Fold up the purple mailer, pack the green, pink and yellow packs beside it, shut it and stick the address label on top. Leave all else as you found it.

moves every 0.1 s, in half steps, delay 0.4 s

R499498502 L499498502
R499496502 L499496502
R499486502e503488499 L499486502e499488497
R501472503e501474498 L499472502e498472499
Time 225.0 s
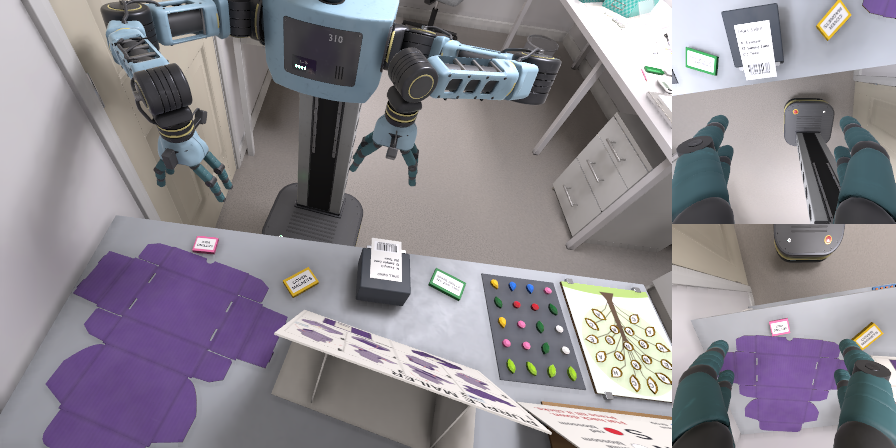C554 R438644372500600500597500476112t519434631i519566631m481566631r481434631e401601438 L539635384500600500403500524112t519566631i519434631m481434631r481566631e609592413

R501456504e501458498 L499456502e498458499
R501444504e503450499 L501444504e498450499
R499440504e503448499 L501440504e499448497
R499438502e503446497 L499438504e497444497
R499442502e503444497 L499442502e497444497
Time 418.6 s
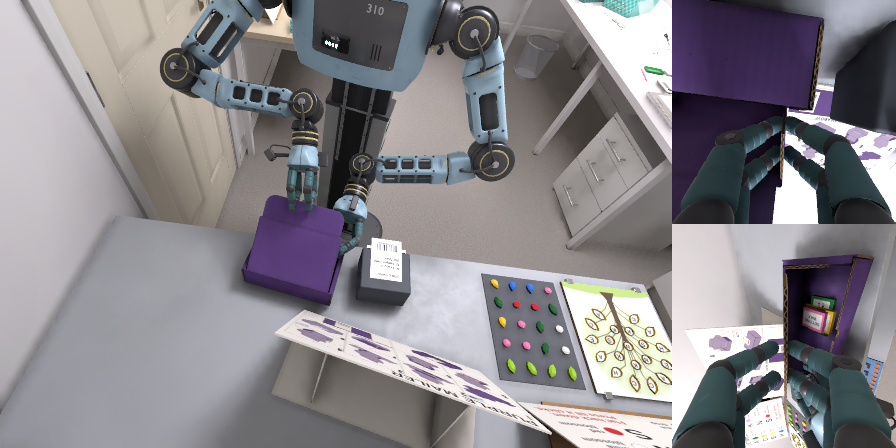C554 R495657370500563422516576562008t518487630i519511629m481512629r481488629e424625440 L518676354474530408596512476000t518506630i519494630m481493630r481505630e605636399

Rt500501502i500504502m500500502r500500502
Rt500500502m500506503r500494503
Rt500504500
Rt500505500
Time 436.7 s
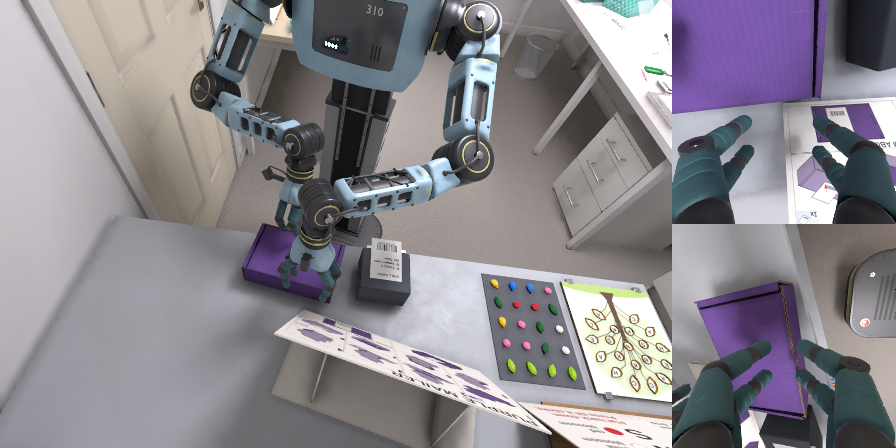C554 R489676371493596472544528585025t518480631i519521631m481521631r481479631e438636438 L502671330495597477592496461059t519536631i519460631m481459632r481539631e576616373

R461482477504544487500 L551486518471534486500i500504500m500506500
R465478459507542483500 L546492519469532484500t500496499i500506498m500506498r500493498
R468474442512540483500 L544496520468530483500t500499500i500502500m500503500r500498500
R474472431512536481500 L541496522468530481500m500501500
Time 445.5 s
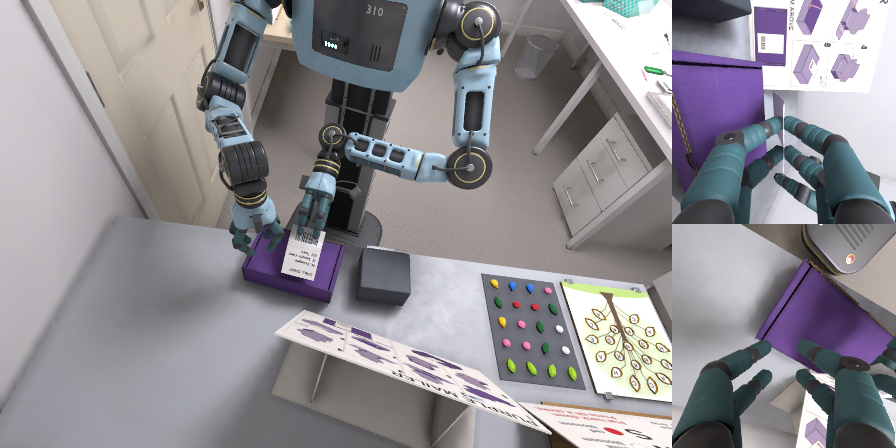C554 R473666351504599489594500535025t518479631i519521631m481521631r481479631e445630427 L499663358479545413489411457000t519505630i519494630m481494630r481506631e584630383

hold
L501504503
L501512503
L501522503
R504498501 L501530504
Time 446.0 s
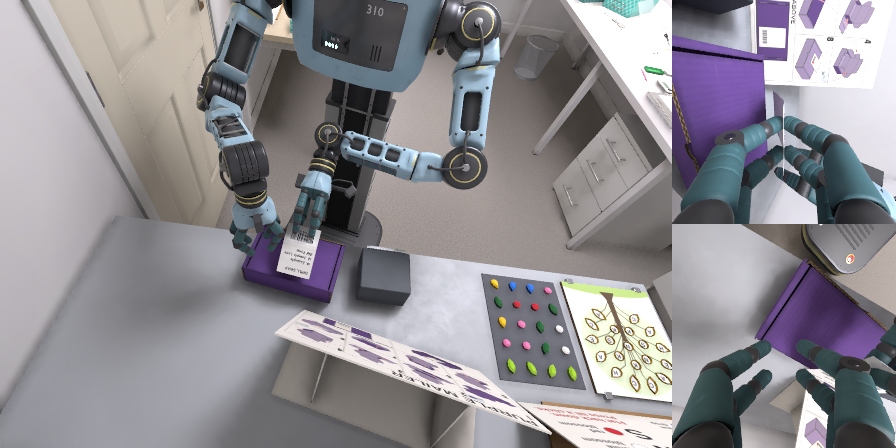C554 R473666351504599489594500535025t518479631i519521631m481521631r481479631e445630427 L497663358478546414489411456000t519505630i519494630m481494630r481506631e582630383

R518502491500496500500 L502534507
R536508480501492503500 L503534509
R564514464503488503500 L504534514e496504505
R585520451505486504500 L506534514
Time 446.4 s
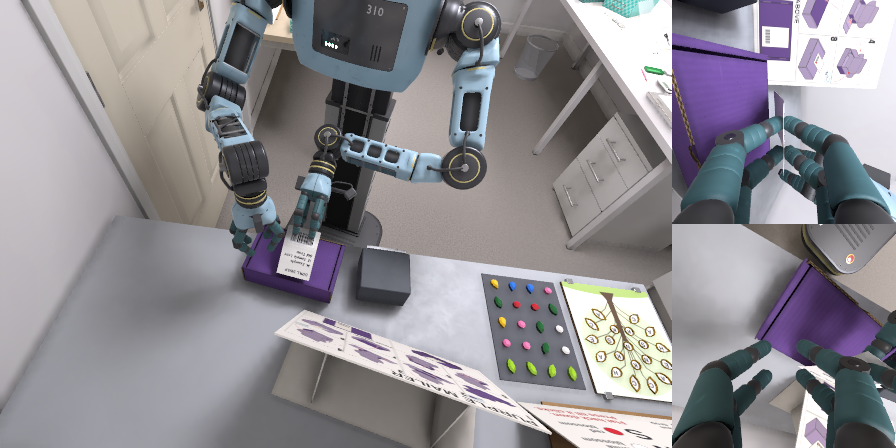C554 R473666351504599489594500535025t518479631i519521631m481521631r481479631e445630427 L497665358478546414489411456000t519505630i519494630m481494630r481506631e582631384

R595524446506484502500 L506532514
R589532453504484501500 L506528513
R563544474501488503500 L503522511
R535554496 L501516509
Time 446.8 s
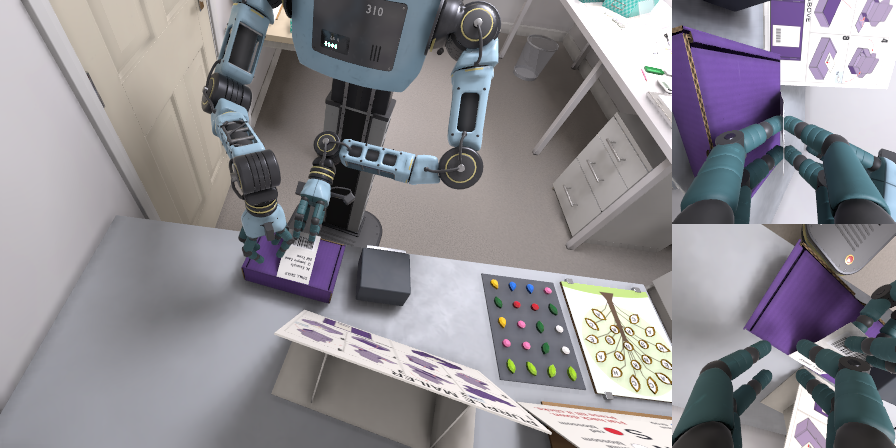C554 R480668346504600491592500539025t518479631i519521631m481521631r481479631e449628423 L498672360478546414489411456000t519505630i519494630m481494630r481506631e581632385

R513550506 L500510506
R502540507
R499526504
R499518502
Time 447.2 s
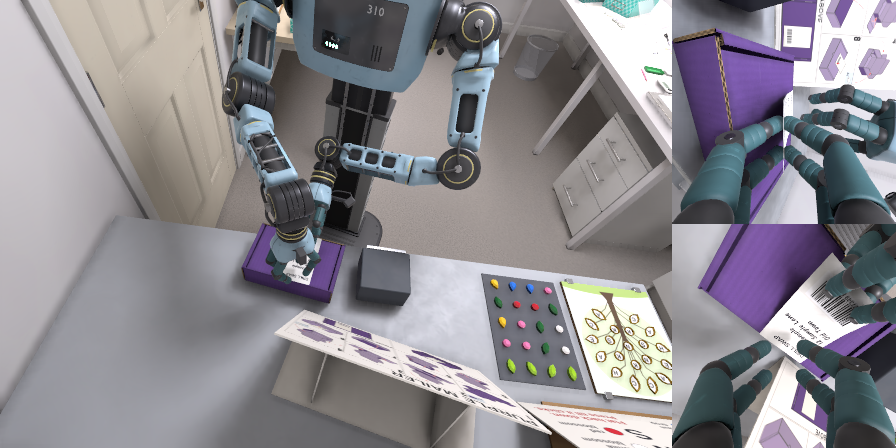C554 R493675339503600495588500547025t518479631i519521631m481521631r481479631e463620414 L499676361478546414489411456000t519505630i519494630m481494630r481506631e581633387

R499514502
Rt501499500
Ri500502501 L499498502
hold
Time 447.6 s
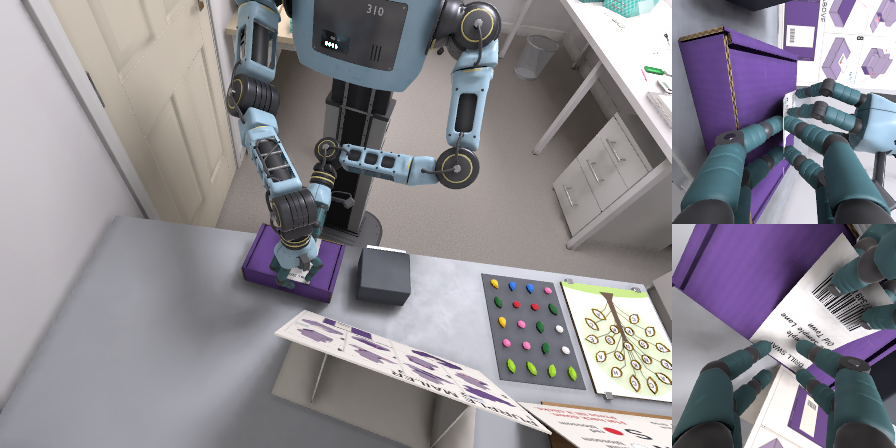C554 R494681340503600494588500547024t518479631i519520631m481521631r481479631e465621415 L498677362478546414489411456000t519505630i519494630m481494630r481506631e581634387

R499510504t500499501
Li500512494r500484491
Ri500504502
Rt500498502 Lt500495498i500506498m500507497r500492496
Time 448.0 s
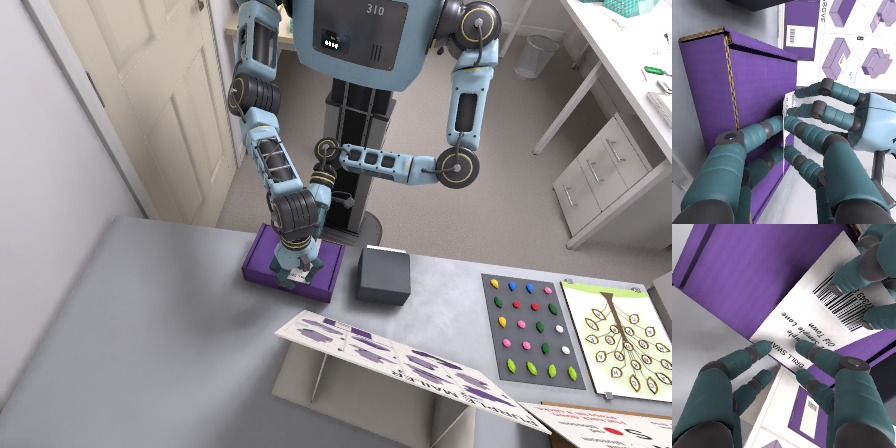C554 R494681339502600494588501547024t519480630i519519630m481521631r481479631e466620414 L498677362478546414489411456000t519505630i519494630m481494630r481506631e581634387

L499496502t500501500i500501500m500501500r500501500
Ri500505502 Lt500502500i500498500m500498500r500502500
L499496502t500504500i500496500m500496500r500504500
L501496503t500511500i500489500m500489500r500511500
Ri500506501 L501494503t500520500i500479500m500477499r500519500
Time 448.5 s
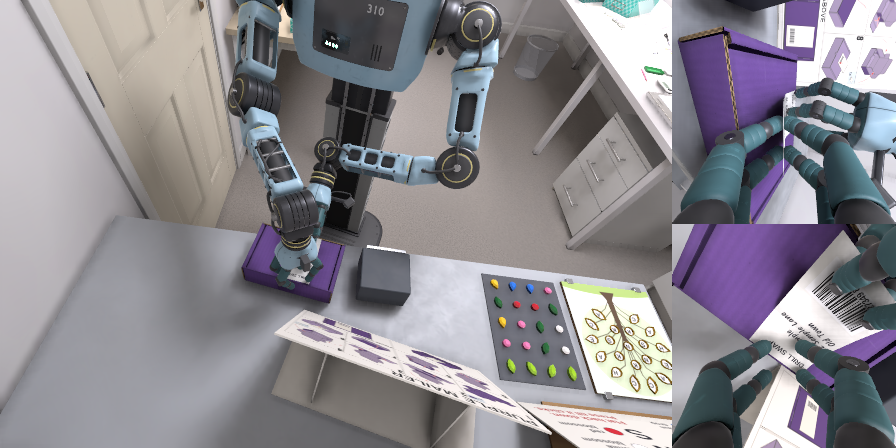C554 R494681339502600494588501547023t519480631i519519631m481521631r481479631e466620414 L498677362478546414489411456000t519505631i519493631m481494630r481506631e581634387

Rt499497501 Lt500517500i500483500m500476498
L499494504i500489500m500480498
Rt499496501 L501494509m500487498
Ri500505501 L503492518
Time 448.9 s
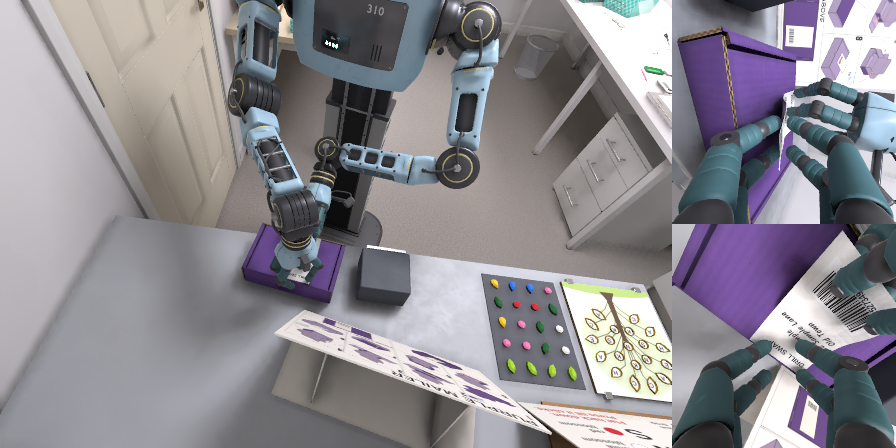C554 R494681339502600494588501547023t519480631i519519631m481521631r481479631e466620414 L499677362478546414489411456009t519513631i519487631m481487631r481512631e581634387

L505490525
Rt500495502 L505490529m500496499
Rt500494502i500502501 L507488536m500498499
L509484545m500500499
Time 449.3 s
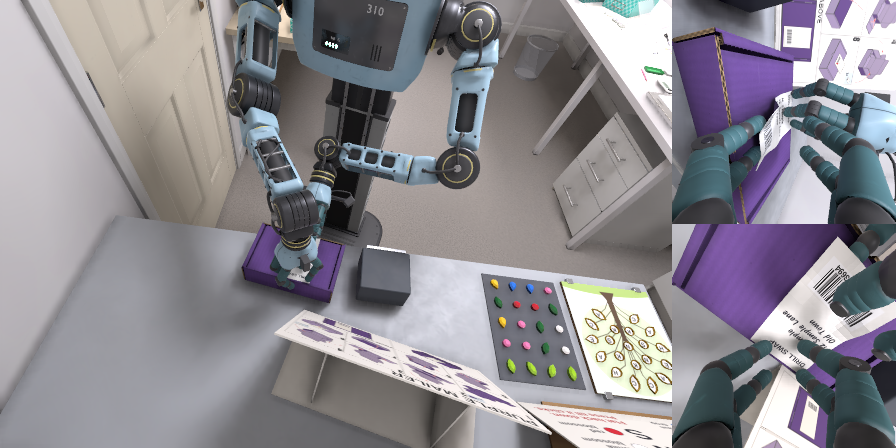C554 R494681340502600494588501547025t518480631i519522631m481521631r481479631e466620414 L499676362479545413489411456037t519527631i519473631m481468630r481526631e581634387

Ri500499501 L511482550m500506501
Rt500494502 L510482547m500508502
Ri500499501 L509484543
Ri500499500 L508486534
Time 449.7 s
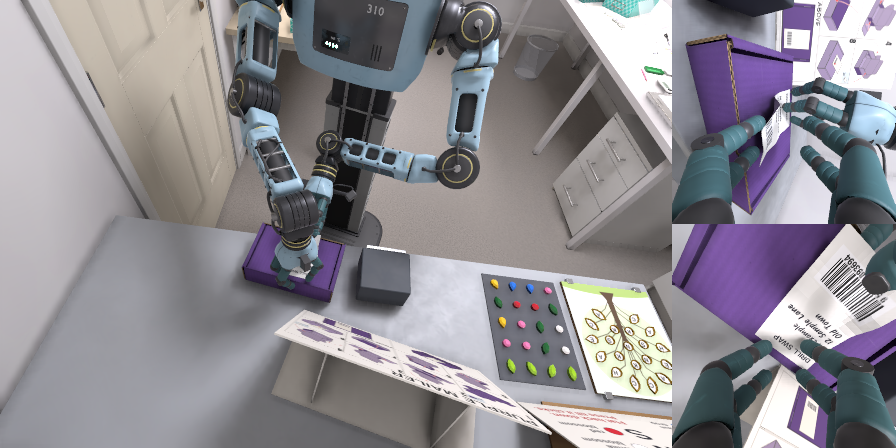C554 R494681340502600494588501547028t519480631i519525632m481521631r481479631e466621414 L500674366478545414489411456038t519527631i519473631m481464629r481527631e581634387

Ri500498500 L505492523
Lm500501500
hold
Ri500497499
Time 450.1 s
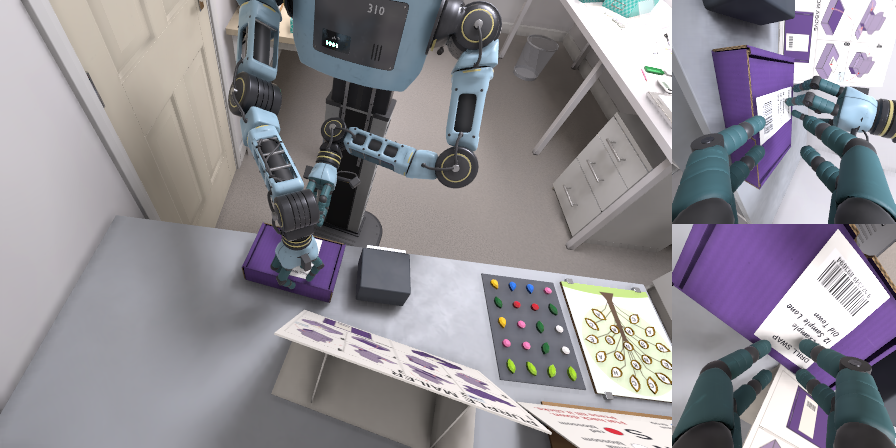C554 R495681340502600494588501547028t519479631i519523632m481521631r481479631e466620414 L502671374478546414489411456038t519527631i519473631m481471631r481527631e582635389

Rt499494501
Ri500496499
hold
hold
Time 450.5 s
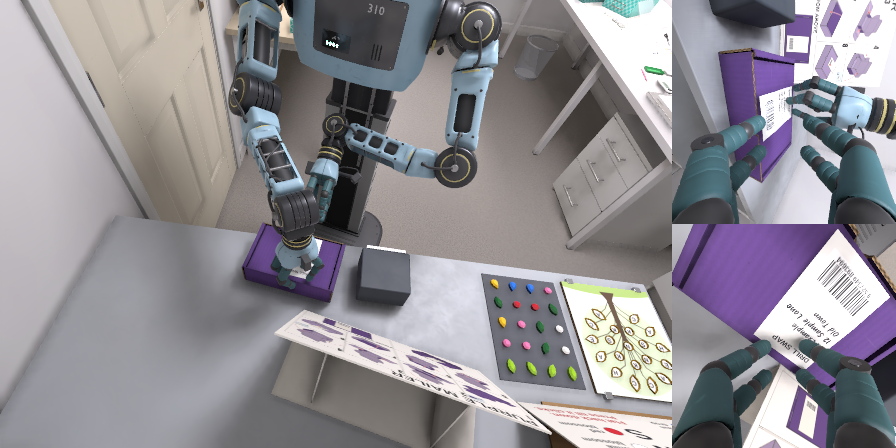C554 R495681340502600494588501547028t519479631i519523632m481521631r481479631e466620414 L502670376478546414489411456038t519527631i519473631m481472631r481527631e582636390

hold
Rt500494502 L498498499
hold
hold
Rt500493503i500499500
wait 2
